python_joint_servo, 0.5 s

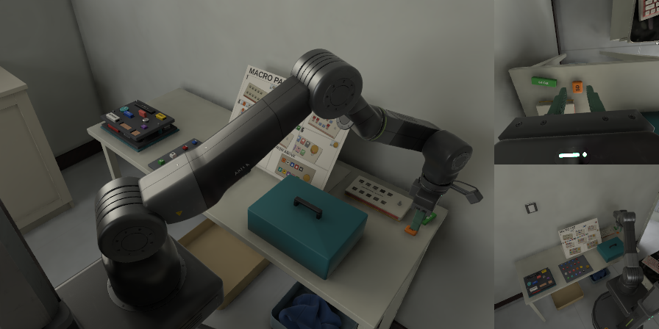R joints 26 69 45 0 65 62, 657 -357 50, 0 0 -100, -100 -5 0, 38. Torso joints 450. Base. Camera -124 -475 759, 57 54 -62, 68 -73 -1
arm.servo_j([0.445, 1.207, 0.792, 0.003, 1.143, 1.078])
arm.gripper.move(0.038)
torso.move(0.450)
base.move(0.000, 0.000, 0.000)

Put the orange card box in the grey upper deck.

arm.servo_j([0.437, 1.235, 0.813, 0.004, 1.095, 1.120])
